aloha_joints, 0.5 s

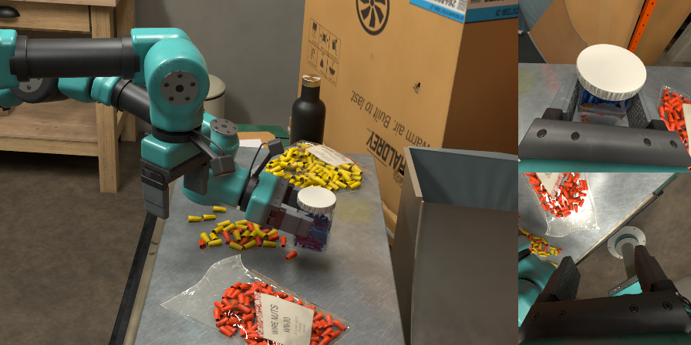R joints -9 35 59 -20 89 47, 695 -309 252, 0 0 -100, -60 -80 0, 75. L joints -24 65 47 75 -16 88, 913 -110 98, 95 -21 -24, -23 -97 -3, 63. Camera 764 -1351 893, 4 87 -50, 100 -2 5
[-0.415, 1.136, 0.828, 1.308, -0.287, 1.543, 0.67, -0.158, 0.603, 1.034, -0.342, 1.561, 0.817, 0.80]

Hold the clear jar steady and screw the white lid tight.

[-0.428, 1.221, 0.747, 1.269, -0.588, 1.677, 0.58, -0.158, 0.603, 1.034, -0.342, 1.561, 0.817, 0.80]
